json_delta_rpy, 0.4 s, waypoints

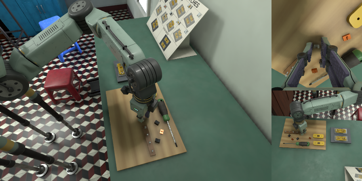R 695 -119 44, 0 0 -100, 63 77 0, 19. Camera 651 -358 552, 5 58 -81, 99 -11 -2

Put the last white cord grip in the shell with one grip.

{"arm": {"position": {"x": 0.0, "y": 0.1, "z": -8.9}}}
